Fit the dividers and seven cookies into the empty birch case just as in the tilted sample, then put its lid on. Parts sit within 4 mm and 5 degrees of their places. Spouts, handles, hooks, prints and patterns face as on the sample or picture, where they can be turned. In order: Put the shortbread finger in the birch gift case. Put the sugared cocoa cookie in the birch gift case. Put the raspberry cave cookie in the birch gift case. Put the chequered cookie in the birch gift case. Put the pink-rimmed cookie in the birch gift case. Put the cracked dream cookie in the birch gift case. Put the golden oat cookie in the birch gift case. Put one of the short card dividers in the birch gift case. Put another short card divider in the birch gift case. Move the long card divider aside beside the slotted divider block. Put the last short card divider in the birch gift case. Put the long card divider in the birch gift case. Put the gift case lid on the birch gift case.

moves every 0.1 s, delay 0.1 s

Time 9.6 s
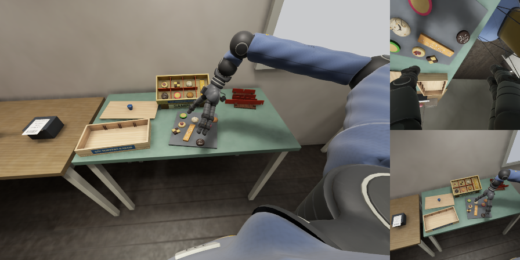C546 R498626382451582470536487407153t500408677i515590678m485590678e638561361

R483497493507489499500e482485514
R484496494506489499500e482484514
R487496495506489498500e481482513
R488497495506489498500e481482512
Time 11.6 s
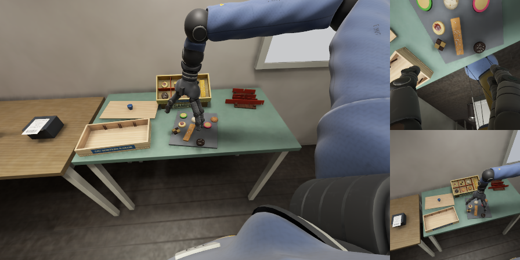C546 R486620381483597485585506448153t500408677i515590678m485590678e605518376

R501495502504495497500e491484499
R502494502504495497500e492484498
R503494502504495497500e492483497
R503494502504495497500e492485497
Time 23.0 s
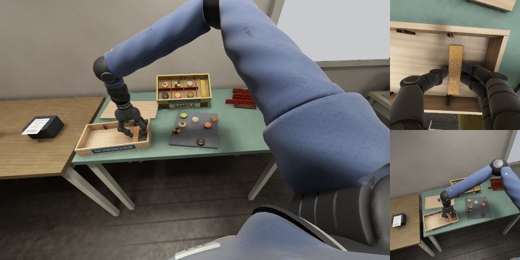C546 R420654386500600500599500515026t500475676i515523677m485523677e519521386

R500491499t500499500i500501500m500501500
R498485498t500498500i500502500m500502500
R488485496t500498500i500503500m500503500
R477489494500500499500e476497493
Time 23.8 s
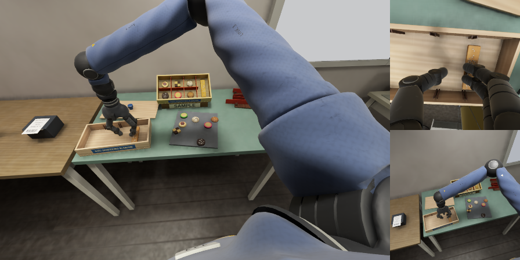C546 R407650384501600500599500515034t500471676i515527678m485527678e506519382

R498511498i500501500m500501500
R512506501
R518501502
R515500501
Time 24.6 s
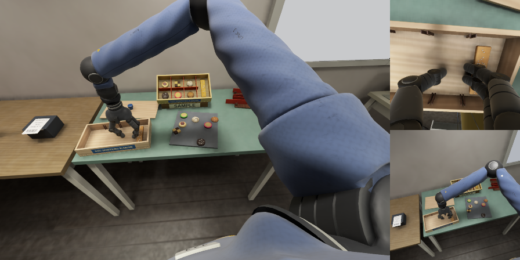C546 R411653384500600500599500515036t500470676i515528678m485528678e510521383

hold
hold
R500499499
R500499500
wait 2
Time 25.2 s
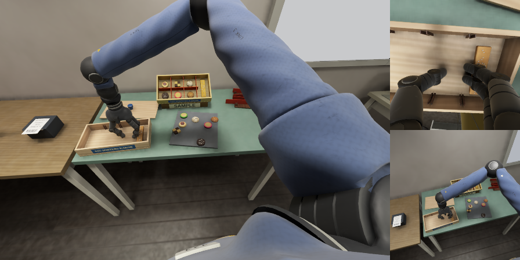C546 R411653385500600500599500515036t500470676i515528678m485528678e510521383

hold
R505499499
R509499500
R507499500
hold
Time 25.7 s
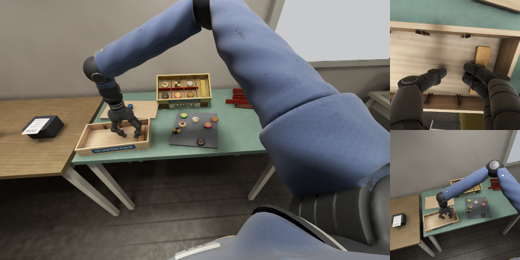C546 R414653385500600500599500515036t500470676i515528678m485528678e512520384

hold
hold
R500498499
R499494499
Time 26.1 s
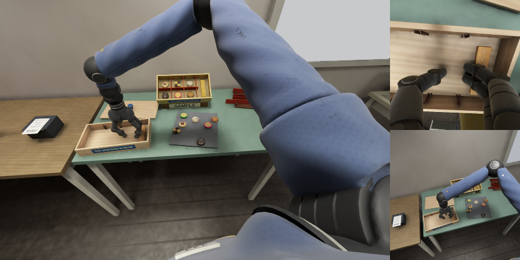C546 R414653385500600500599500515036t500470676i515528678m485528678e512520384

R497486498
R496476498
R497467498
R498466498500501500500
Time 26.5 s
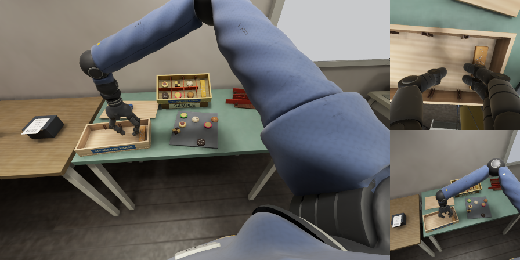C546 R413645385500600500599500515036t500470676i515528678m485528678e513515383

R498471499e501483495
R499482499
hold
hold
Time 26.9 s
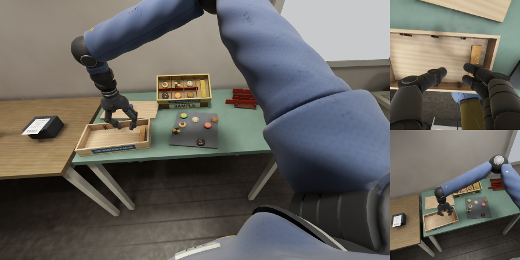C546 R412637385500600500599500514036t500470676i515528678m485528678e514510381

hold
hold
Rt500497501i500503501m500503501
Rt500483505i500518505m500518505
Rt500459506i500540505m500540505
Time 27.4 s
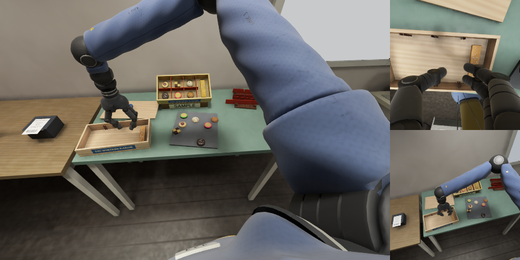C546 R413637385500600500599500514044t500466678i515532679m485532679e514510381

Rt500450502i500548501m500548501
Rt500454496i500545496m500545496
Rt500474494
Rt500487495i500515496m500515496
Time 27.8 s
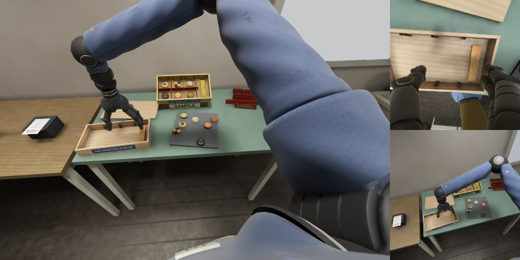C546 R413637385500600500599500514151t500412679i515585680m485585680e514510381

hold
hold
R509499498501505500500t500508500i500492500m500492500
R520499497501510500500t500513500i500488500m500488500
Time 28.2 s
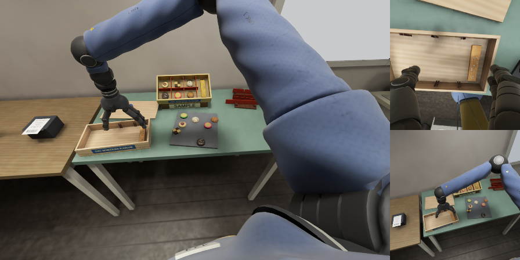C546 R414637384500600500599500511153t500409677i515589678m485589678e515510382

R530500496500514500500t500512500i500489500m500489500
R534501494500517500500t500509499i500490499m500490499
R536501494500518500500t500507500i500490500m500490500
R536500494500518500500t500506500i500489500m500489500
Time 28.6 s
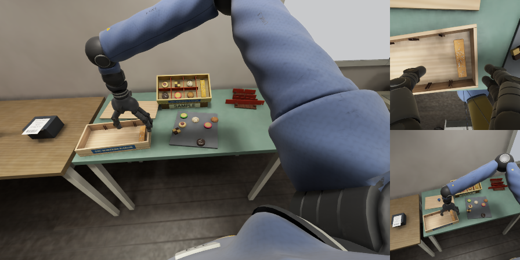C546 R427638383500600501599501488127t500424677i515573678m485573678e529512385

R537501495500518499500t500506500i500489500m500489500
R537501495500518499500t500507500i500489500m500489500e534505505
R536501495500518500500t500507500i500489500m500489500e536505504
R537501495499519500500t500508500i500489500m500489500e536505503
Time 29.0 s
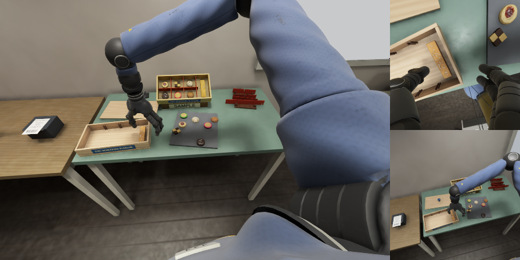C546 R443639381499600501593501463106t500432677i515560678m485560678e544514387

R537501495499519499500t500508500i500489500m500489500
R537501495500518499500t500509500i500488499m500488499
R536501494500518499500t500509500i500488493m500488493
R537501494500518500500t500509500i500488488m500488488
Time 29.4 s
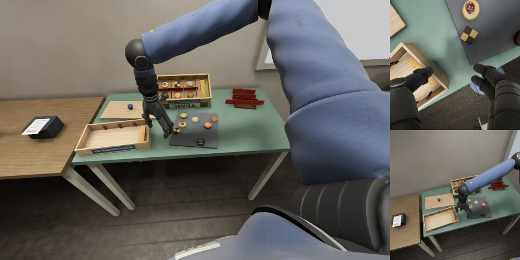C546 R458640379500600500579500439082t500442677i515546677m485546677e559516388

R537501495500518500500t500509500i500487484m500487484
R537501495500518499500t500510496i500496493m500496493e537506497
R537501495500519499500t500512490i500497493m500497493e536504495
R536501495500519499500t500512485i500499496m500499496e537506495
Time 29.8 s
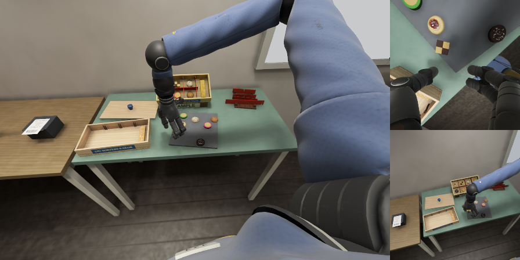C546 R474641378500600501560501420059t500455673i515536664m485536664e575518386

R536501494500518500500t500511489i500500499m500500499e538507493
R536502494500518500500t500505500i500497498m500497498
R537503495500518499500t500499500i500499500m500499500
R536504495500518499500t500501496i500499499m500499499
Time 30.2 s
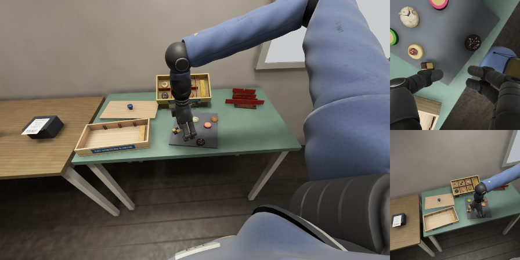C546 R489642376500600501536501407047t500464665i515533660m485533660e591520383

R534509495500518500500t500500496i500499499m500499499
R532513495500518500500t500502497i500498499m500498499
R526514496499515499500t500499500i500500499m500500499e525512493
R518512497499511499500t500501498i500501501m500501501
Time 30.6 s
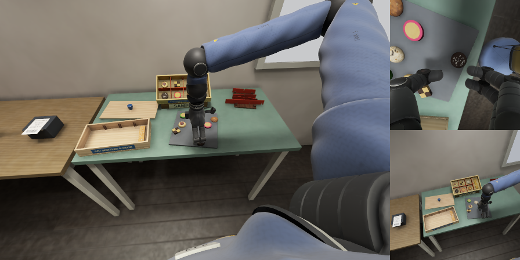C546 R503647374500600500512500401045t500464661i515532659m485532659e604526379

R509506498500506499500i500501501m500501501
R503502498
hold
hold
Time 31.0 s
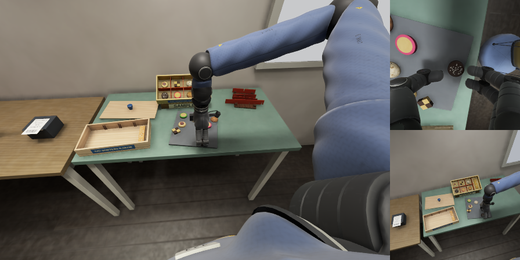C546 R505649374500600500507500400046t500465659i515533660m485533660e605527378

hold
R500505498
R501512498
R501516498
R500516498
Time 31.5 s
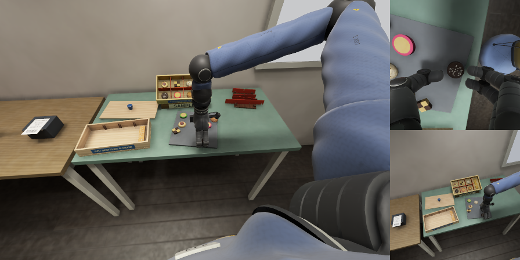C546 R506653374501600500507500400046t500465659i515533660m485533660e605530379

R500513499
R500509499
hold
R499500498
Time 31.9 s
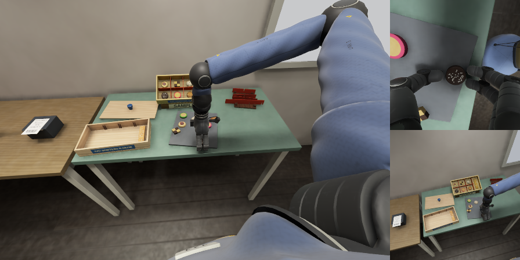C546 R506658374501600500507500400046t500465659i515533660m485533660e605533380

R499499499
hold
Rt500503500i500496500m500496500
Ri500495500m500495500
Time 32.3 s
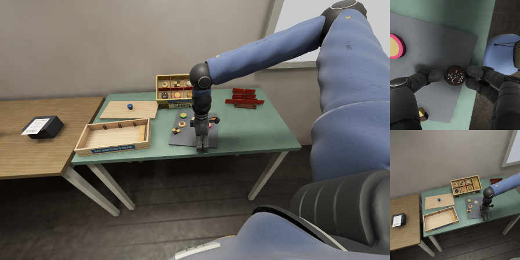C546 R506658374501600500507500400045t500465659i515533660m485533660e604533380

Rt500504500i500495500m500495500
Rt500506500i500495500m500495500
Ri500495500m500499500
Rt500499500i500499500
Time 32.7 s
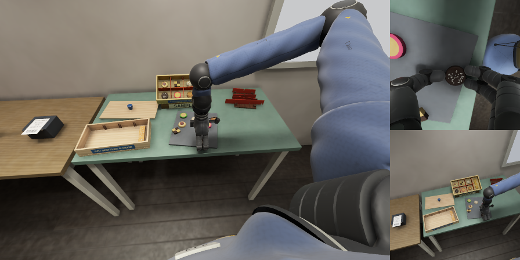C546 R506658374500600500507500400037t500470659i515527661m485530661e605533380

Rt500500499i500499499m500497499
Rt500502498i500497498m500496498
Rt500505498m500495498
Ri500497499
Rt500505498i500496499m500494498
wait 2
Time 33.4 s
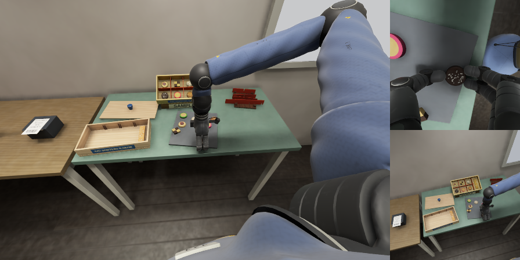C546 R506658374500600500507500400036t500470658i515527660m485529660e604533380

R499491499t500504499
R499481499e507489496
R499467499500502501500e509482492
R497458498500504500500e508479492
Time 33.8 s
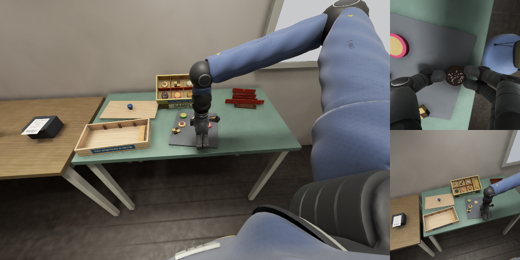C546 R506654374500600500506500400035t500470659i515527660m485528660e606528378

R485456498500509500500e494478497
R471462498500515500500e477475503
R456476498500518500500e456469508
R448490497500518499500e445475512
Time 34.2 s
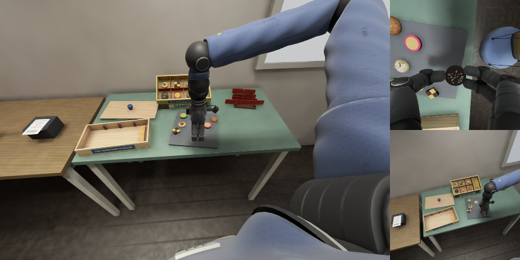C546 R497637374499600501490500400035t500470659i515527660m485528660e596517380

R445497497500517499500e443488514
R445499497500517500500e446497513
R446499497500518501500e449501511
R445499496500518501500e450504510
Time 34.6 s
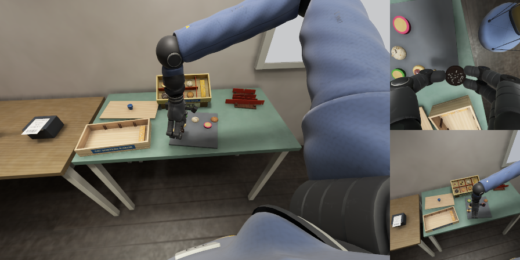C546 R475636373501600500465500406035t500470659i515527660m485528660e572512385

R444498496501517501500e449504508
R444499496501517501500e448504505
R445499497500518501500e451506503
R445499497500518501500e451508502
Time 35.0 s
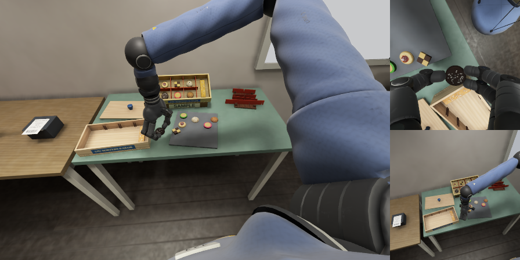C546 R452636372500600500442500418035t500470659i515527660m485528660e549513387

R446499497501517501500e451508500
R445499497501517501500e451508498
R445500496500517501500e448499492
R445499497500518501500e448492488
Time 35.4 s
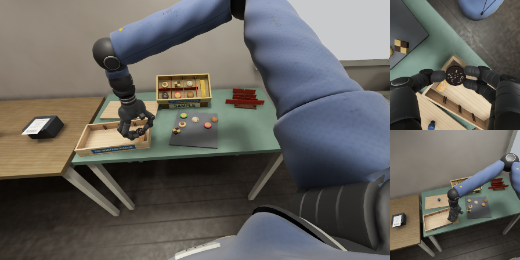C546 R429637371500600500423500436035t500470659i515527660m485528660e527515386

R445498497501518501500e448497487
R446499497501517501500e451508489
R445499497501517501500e452513489
R445499497501518501500e453514488
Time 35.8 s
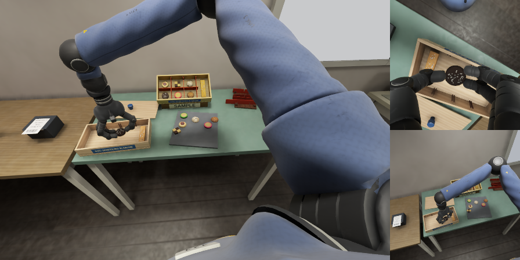C546 R407636371500600500410500457035t500470659i515526660m485528660e506515380

R447499497501517501500e454514486
R452499496501515501500e456505482
R463499497501512501500e464495481
R475498498501508501500e476495486
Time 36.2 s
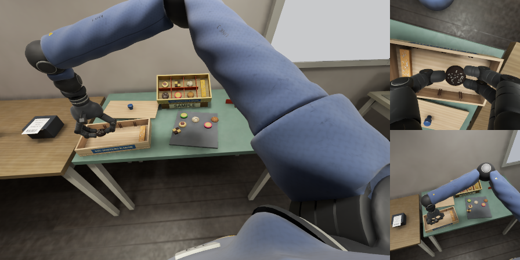C546 R386637370500600500402500480035t500470659i515527660m485528660e488516373

R488499499
hold
hold
hold
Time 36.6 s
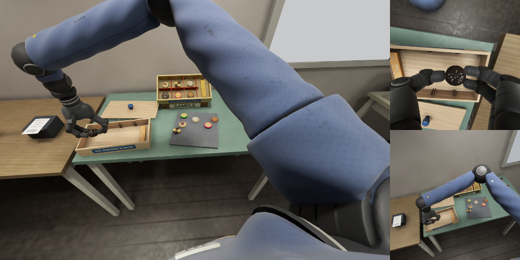C546 R381637370500600500401500485035t500470659i515526660m485528660e485516371

R499507498
R499517498
R499530499
R500536499
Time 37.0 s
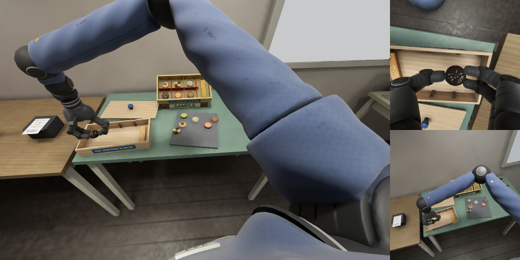C546 R381642370499600500401499485035t500470659i515526660m485528660e484521373

R500535499e492523502
R500530498
R499520498
R500513498
